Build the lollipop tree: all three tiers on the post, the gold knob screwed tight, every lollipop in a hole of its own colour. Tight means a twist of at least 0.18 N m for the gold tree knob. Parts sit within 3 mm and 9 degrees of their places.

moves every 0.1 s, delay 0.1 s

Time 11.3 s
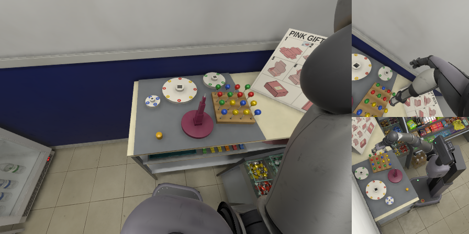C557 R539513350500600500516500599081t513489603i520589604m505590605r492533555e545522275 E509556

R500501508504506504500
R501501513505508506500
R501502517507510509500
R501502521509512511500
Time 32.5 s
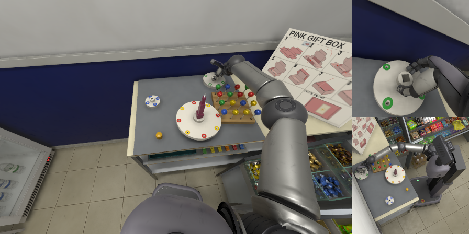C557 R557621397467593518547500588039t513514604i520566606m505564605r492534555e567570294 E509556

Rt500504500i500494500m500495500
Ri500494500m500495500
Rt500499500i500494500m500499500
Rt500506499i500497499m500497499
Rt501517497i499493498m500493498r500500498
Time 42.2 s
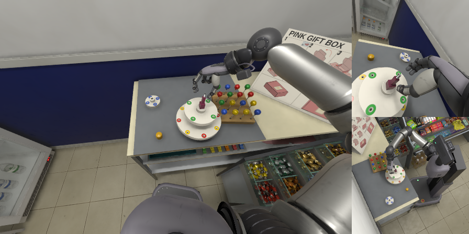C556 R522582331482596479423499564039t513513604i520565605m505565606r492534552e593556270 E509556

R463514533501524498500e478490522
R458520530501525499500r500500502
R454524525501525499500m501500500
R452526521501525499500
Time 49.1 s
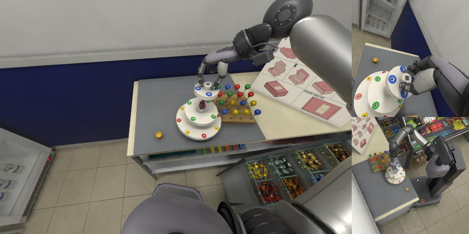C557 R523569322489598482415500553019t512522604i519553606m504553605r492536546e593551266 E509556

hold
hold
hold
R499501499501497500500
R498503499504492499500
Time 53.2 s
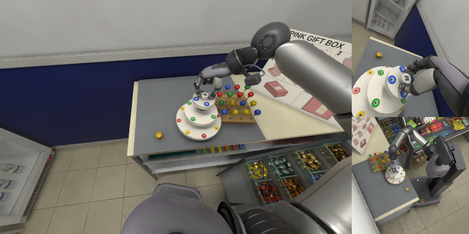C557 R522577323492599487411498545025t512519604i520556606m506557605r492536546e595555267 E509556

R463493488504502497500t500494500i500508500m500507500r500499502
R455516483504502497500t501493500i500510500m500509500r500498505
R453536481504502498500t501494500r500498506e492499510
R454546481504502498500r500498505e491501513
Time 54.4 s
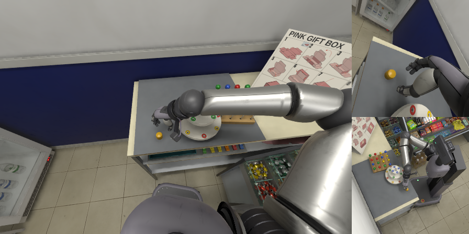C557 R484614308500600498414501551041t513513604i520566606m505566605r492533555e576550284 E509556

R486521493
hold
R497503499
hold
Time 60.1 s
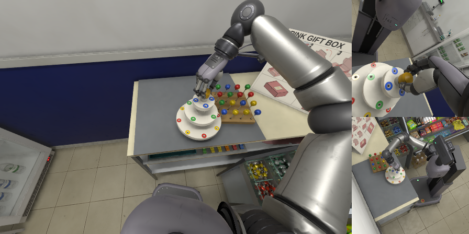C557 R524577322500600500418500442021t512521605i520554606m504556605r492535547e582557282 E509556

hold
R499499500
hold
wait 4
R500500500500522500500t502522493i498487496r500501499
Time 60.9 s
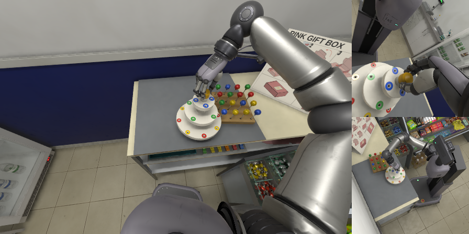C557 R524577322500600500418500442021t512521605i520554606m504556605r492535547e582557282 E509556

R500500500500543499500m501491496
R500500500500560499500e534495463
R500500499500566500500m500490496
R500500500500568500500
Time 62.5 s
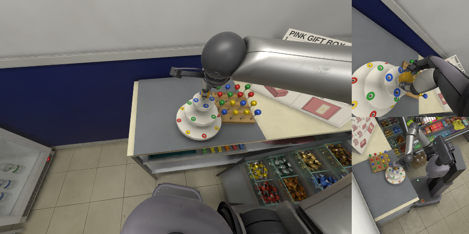C557 R524577322499600498551502586021t513522604i521555606m505556605r492536547e576527264 E509556

R500499498501566498500t502516495i497488496m500492497e442477515
R500499498500549498500t500506499i499496499m500497499
R499499498500525499500t499500500i500501500m500501500
R499499498500490500500t500498500i500502500m500503500
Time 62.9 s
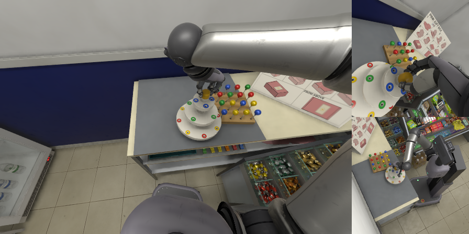C557 R524578322500600499593500537023t513521605i521555606m505556605r492536547e561522268 E509556

R500499498500460500500t500497500i500503500m500503500
R500499498500439500500t500496500i500504500m500504500e549513480
R499499498500430500500t500495500i499508499m500505500r500499504
R499500499500427501500t500497500i499506499r500497505
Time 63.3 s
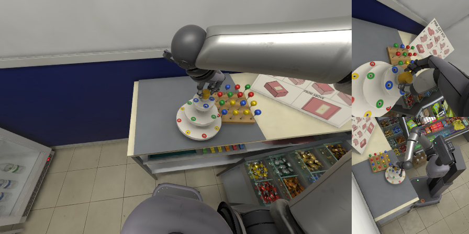C556 R524578322500600499571501571031t513517605i521560606m505561605r492536547e573525264 E509556

R499500500500427501500i499503499r500498506e559540481
R499499500501427501500r500499505
R500499500501427500500i500499500m501500500
R500499500501426501500r500500502e535545495
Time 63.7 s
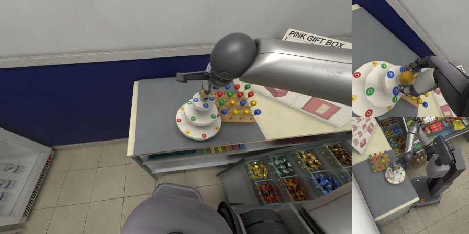C556 R523578322500600498497502600036t513515605i520564605m505564605r492534554e590537258 E509556

R500499500501426501500
R499499501501426501500
R499499501501426501500e502529523
R499499501501426502500
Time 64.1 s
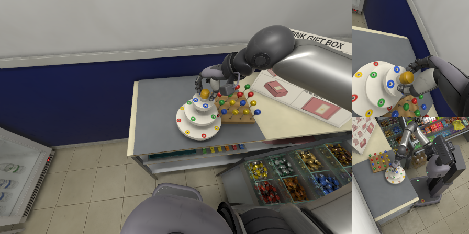C556 R524578322501600498425502566036t513515605i520563605m506564605r492534555e595549261 E509556

R499500500501426502500
R499500500501426502500e474516545
R498499500500425502500
R498499500500425502500
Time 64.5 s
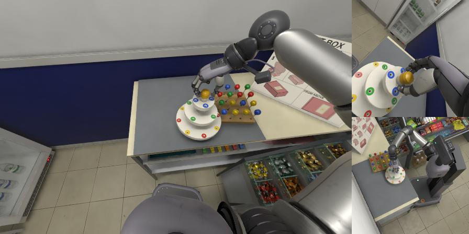C557 R524578322501600499400501491036t513515605i520563605m506564605r492534555e589554274 E509556

R498499500500429502500t500505500i500496500m500496500
R498499499500449501500i500495500m500495500
R498499499500476500500t500505500i500495500m500495500
R499499498500512499500t500505500i500495500m500495500e508502494
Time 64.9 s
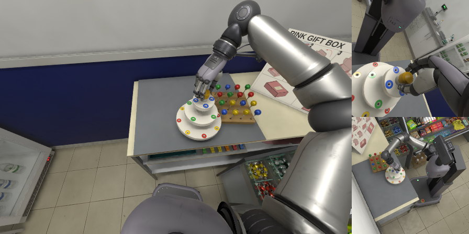C557 R524578322500600499430499429028t513519605i520559605m506560605r492534555e578555284 E509556

R500499498500542499500t499500500i500495500m500495500
R500499498500561499500i500495500m500495500
R500499499500570500500t500506499i499499500m500498499
R499500500501573500500t501514497i499496499m499494498r500500499e537493454
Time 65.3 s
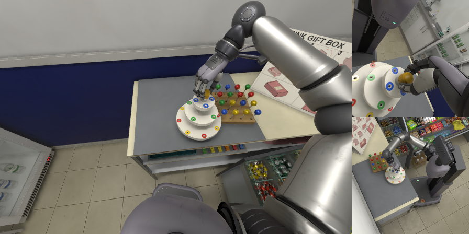C557 R524577322501600499407501463024t512519605i520555606m506557606r492534555e588554275 E509556

R499500501501574500500t502521494i498492497m499490496r500500497
R499499500501574501500t502520493i499490496m499488495
R499499500501573501500r500500498e513480463
R499499500502573501500r500500498
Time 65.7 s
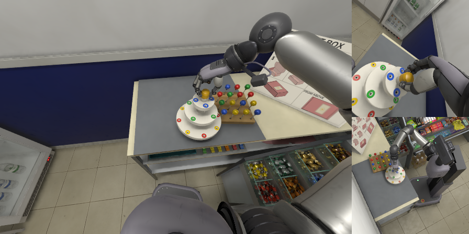C556 R524578322502600498410502543020t513524604i520555605m505557606r492534552e595549262 E509556

R500499500502573500500t501518494r500500498e493469481
R500499500502574500500r500500498
R500499500502574500500
R501498500502574500500t500518494i498490497r500500498e460455507
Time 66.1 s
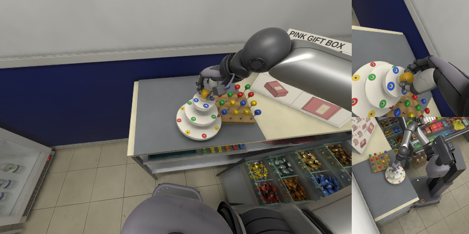C557 R523578322500600498478502597020t513524604i521555605m505557605r492534550e591538257 E509556

R501498500502574499500
R502498499502575498500e443460517
R502498499501575498500r500501499
R502498499501575498500e437475522
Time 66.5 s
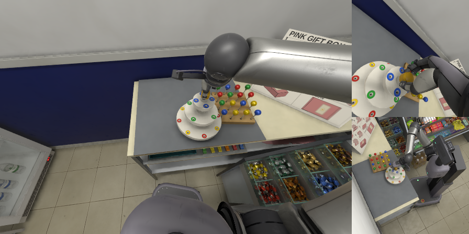C557 R524578322499600498547502588020t513524604i520555605m505557605r492534548e575525262 E509556

R502498498501571498500
R501498497501551498500
R501498497501529498500r500501499
hold
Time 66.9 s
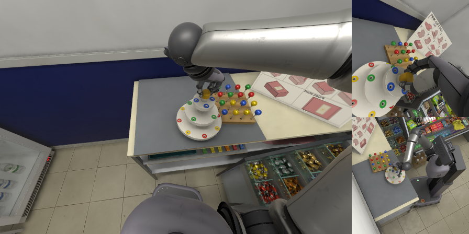C557 R524578322499600499594501535020t513523604i520555605m505557605r492535548e560520267 E509556

hold
R501498497500502499500
hold
Rt498518494
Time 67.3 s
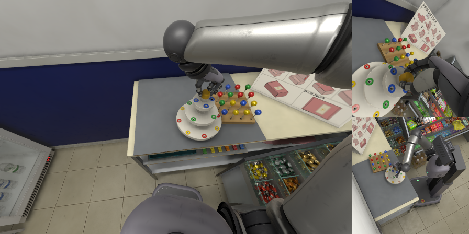C557 R524578322500600499595500532020t514523604i520554605m505557605r492536547e559520267 E509556

R500499498500500500500
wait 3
R500498497t499511497i499494499m500493498
R501498496500498499500t500502500i500499500m500499500
R501498496500479499500t500499500i500501500m500501500
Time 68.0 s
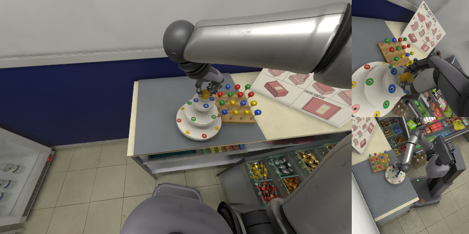C557 R524578322499600499595501532021t513523604i520555605m505557606r492536547e559520267 E509556

R501499497500456500500t500498500i500502500m500502500e535506485
R500499497500438500500t499497500i500503500m500504500
R500499498500430501500t499494500i500505500m500506500r500499501e561523479
R500499499500427500500t498494500i499506500m500504500r500499504
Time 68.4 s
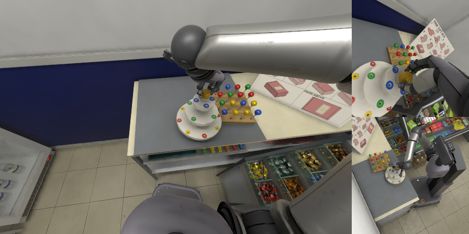C556 R524578322500600499571501571028t514519605i521559605m505561606r492536547e572523262 E509556

R499499500500427500500t499497500r500498505e561540482
R499499500501426500500r500499505
R499499499501426501500r500500504
R500499500501427501500r500500503e536546496
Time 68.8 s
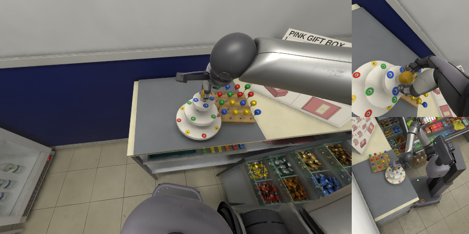C556 R524578322500600498497502600036t513515605i520564605m505564606r492534553e590536257 E509556

R500499501501427501500r500500502
R500499501501427501500
R499500501501426501500e503530524
R499499501501426501500
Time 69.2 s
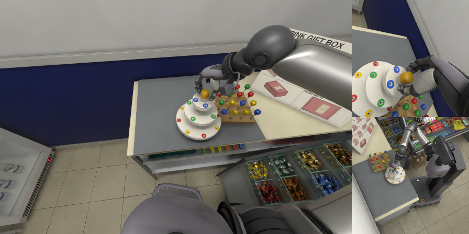C556 R524578322501600498419502559036t513515605i520564605m505564606r492534555e595548261 E509556

R499499501501425502500
R498499500500425502500e474515544
R498499499500425502500
R498500499500425502500
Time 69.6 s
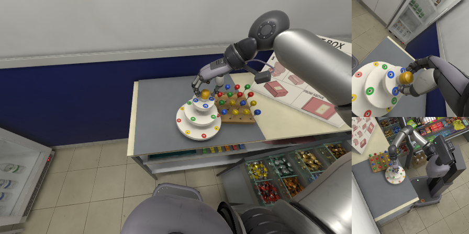C557 R524578322501600499400501491036t513515605i520564605m505564606r492534555e589553274 E509556

R498499500500430502500t500504500i500496500m500495500e457506542
R498499500500449501500t500505500i500495500m500494500
R498499499500476500500t500505500i500495500m500494500
R499500499500512499500t500505500i500495500m500494500
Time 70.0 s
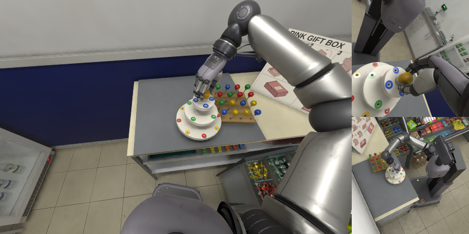C557 R524578322500600499430499429028t513519605i520560605m505559606r492534555e578555284 E509556

R500499498500542499500t500499500i500495500m500494500
R500499498500561499500t500499500i500495500e539497463
R500499498500570500500t500503500i500499500m500497499
R500499499501573500500t501512498i500497499m500494497r500500499
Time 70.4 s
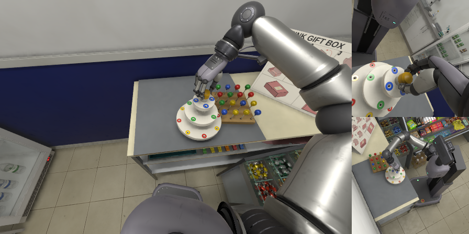C557 R524578322501600499407501463025t512518605i520555606m505556607r492534555e588554275 E509556

R500500500501574500500t502519495i499493497m499490495r500500497e530489454
R500500500501574501500t502522493i498489496m499486494
R499499500501574501500r500500498
R500499500502573501500t502519494r500500498e503474470
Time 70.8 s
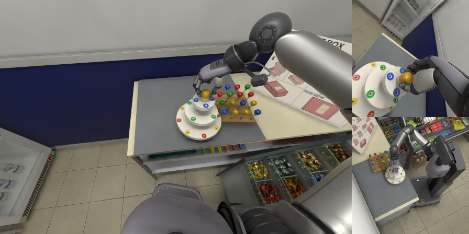C556 R524578322502600498409502542021t513523604i520555605m505556606r492534552e595549262 E509556

R500499500502573501500i499490497r500500498
R500499500502574500500r500500498
R500499499502574500500e470457498
R501498499502574499500t501519494r500500498
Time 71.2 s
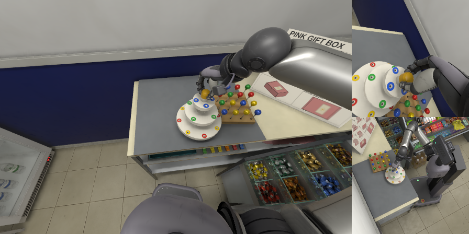C557 R523578322501600498468502595020t513523604i520555605m505556606r492534550e591537257 E509556

R501498499502574499500
R501498499502575499500e442459516
R501498498502575498500r500501499
R501498498502575498500e437475522
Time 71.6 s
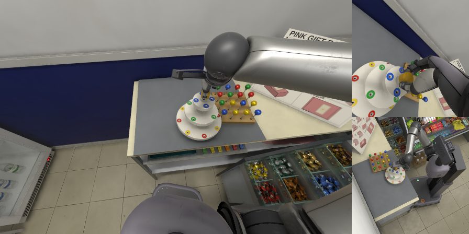C557 R524578322499600498547502588021t513523604i520555605m505556606r492534548e574524261 E509556

R501498498501571498500t500514496i499492498m499489496
R501498497501552498500t500505499i499497500m500496499
R500498497501527498500t500499500i500501500m500501500r500499501
R500498497501491499500t500498500i500502500m500502500e507501497
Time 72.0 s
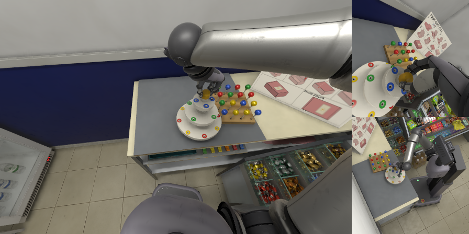C557 R524578322500600499593501537022t514521605i520555606m505556606r492535548e559520266 E509556

R500499497500460500500t500498500i500503500m500503500
R500499498500440501500t499497500i500504500m500504500e552514481
R500499499500430501500t499494499i499507499m500506499r500500503
R499499499500427501500t499496500i499505500m500504499r500500504e563532480
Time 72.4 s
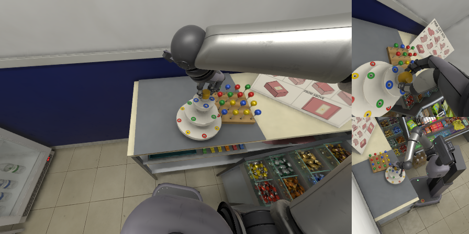C556 R524578322500600499571501571030t513518605i521560605m505561606r492534549e572523262 E509556

R499500500500427500500r500500505
R499500499501427500500
R500499500501427500500i500499500r500500502e547547490
R500499500501426501500r500500501
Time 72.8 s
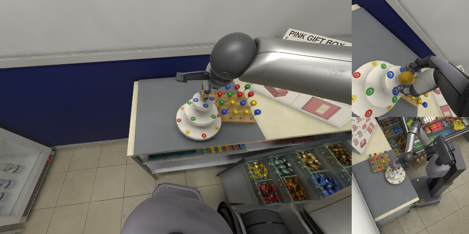C556 R523578322500600498487502599037t513515605i520564606m505564605r492534554e589535257 E509556

R500499501501426501500r500500501
R500499501501426501500e514537515
R499499501501426501500
R499499501501426502500
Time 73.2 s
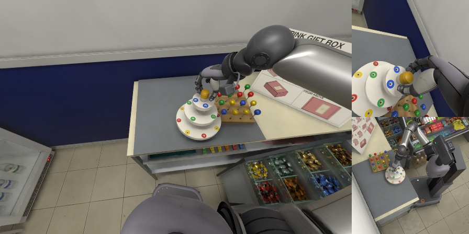C556 R524578322501600498425502566036t513515605i520563605m505564605r492534555e595548261 E509556

R498499500501426502500e483520540
R498499500500426502500
R498500500500425502500
R498500500500425502500
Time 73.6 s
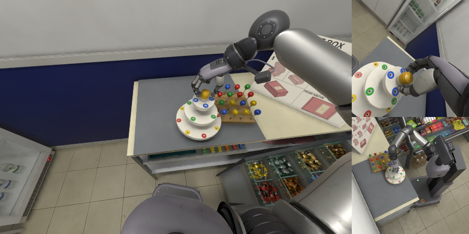C557 R524577322501600499400501491036t513515605i520563605m505564605r492534555e588553274 E509556

R498499499500429502500t500505500i500496500m500495500e457506542
R498499499500449501500t500506500i500495500
R499499499500476500500i500495500m500495500
R500500499500512500500t500505500i500495500m500495500
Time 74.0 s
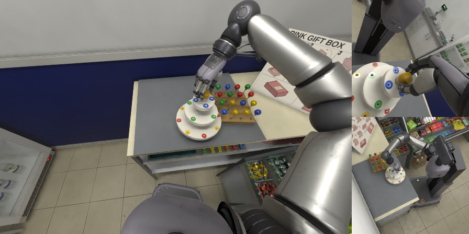C557 R524577322500600499430499429028t513519605i520559605m505560605r492534555e578554284 E509556

R500499499500542499500t499500500i500495500m500495500
R500499498500561499500i500499500m500494500e539498464
R500499499500570499500t502509498i500496499m500497498
R500500499501573500500t503518495i499493498m500494497r500500498
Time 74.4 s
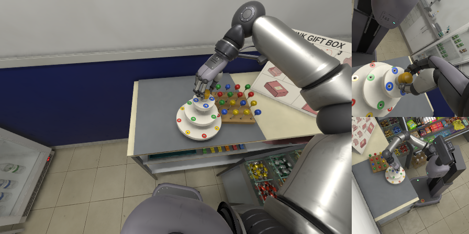C557 R524578322501600499407501463025t512519605i520556606m505556606r492534555e588553275 E509556

R500499500501574500500t504524492i499490497m499490495
R499499499501574501500t503521493r500500497e522484456
R499499499501573501500i498489497m499489496
R499499499501573501500t503519494m500489496r500500498
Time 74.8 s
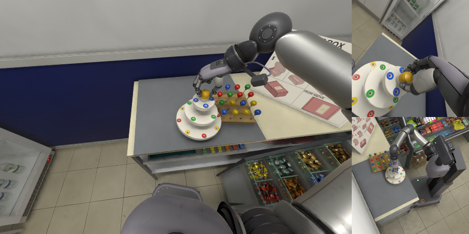C557 R524578322502600498410502542021t512523604i520556606m505557605r492534553e595548261 E509556

R499499499502573500500i498488496r500500498e492467479
R499499499502574500500
R499499499502574500500r500500498
R499498499502574499500e458453505
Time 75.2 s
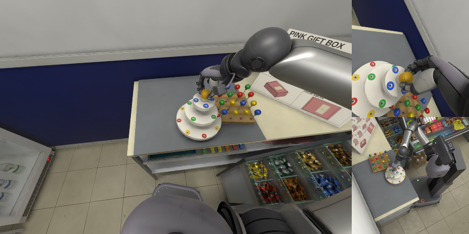C557 R524578322501600498468502595021t512523604i520556605m505557605r492534550e591537256 E509556

R500498499502574499500r500500498
R500498499502575498500
R500498499502575498500e436466518
R500498499501574498500r500501499
